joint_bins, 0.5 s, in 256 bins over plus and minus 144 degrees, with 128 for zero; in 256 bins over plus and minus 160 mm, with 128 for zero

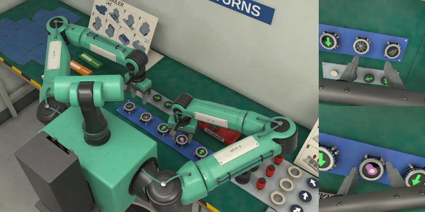R joints 100 30 -105 127 -89 77 -107, 408 -73 39, 0 0 -100, -39 92 0, 57. L joints 107 46 -96 130 103 -88 82, 415 159 132, 0 1 -100, 4 100 1, 53. Torso joints 512. Base. Camera -328 -562 1226, 52 42 -74, 62 -78 -2

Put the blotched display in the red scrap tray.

129 128 127 128 128 127 183 132 128 128 128 128 128 128 128 122 128 128 128 128
